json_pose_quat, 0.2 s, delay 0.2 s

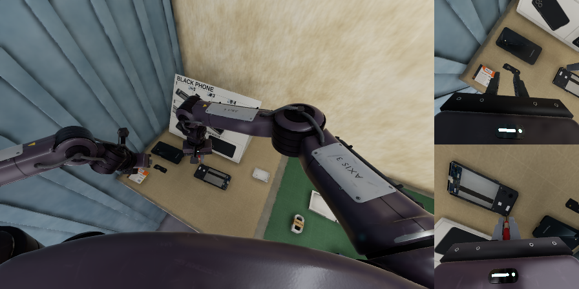R 470 117 907, 0 0 -100, -17 99 0, 10. L 405 322 970, 45 4 -89, 9 -100 0, 30. Base. Head 5 54. Camera 128 10 1509, 58 5 -81, 9 -100 0
{"right": {"position": [0.470, 0.117, 0.907], "rotation": [0.000, 0.084, -0.996, 0.001], "gripper": 0.010}, "left": {"position": [0.405, 0.322, 0.970], "rotation": [0.011, -0.972, -0.041, -0.231], "gripper": 0.030}, "base": [0.000, 0.000, 0.000], "head": [0.089, 0.942]}

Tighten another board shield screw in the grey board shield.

{"right": {"position": [0.469, 0.115, 0.909], "rotation": [0.000, 0.460, -0.888, 0.000], "gripper": 0.000}, "left": {"position": [0.404, 0.322, 0.971]}, "head": [0.091, 0.943]}
